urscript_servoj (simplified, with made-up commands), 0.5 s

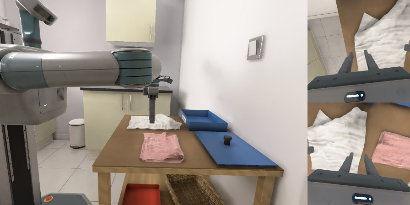R joints 94 7 -87 93 -87 93 -97, 561 76 52, 1 0 -100, 4 -100 0, 44. L joints 115 50 -117 113 102 -78 60, 553 286 51, 0 0 -100, 3 -100 0, 44. Torso joints 549. Base. Camera 553 -689 278, 2 98 -18, 100 -1 4
right: servoj([1.6344, 0.1203, -1.5222, 1.6179, -1.5151, 1.6209, -1.6848])
right: rq_move(168)
left: servoj([2.0091, 0.8651, -2.0385, 1.9692, 1.7817, -1.3561, 1.0474])
left: rq_move(167)
set_torso([0.549])
set_base([0.000, 0.000, 0.0000])

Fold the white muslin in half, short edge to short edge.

right: servoj([1.6031, 0.1213, -1.5425, 1.6234, -1.5354, 1.6033, -1.6627])
left: servoj([1.9738, 0.8758, -2.0473, 1.9778, 1.7457, -1.3224, 1.0513])
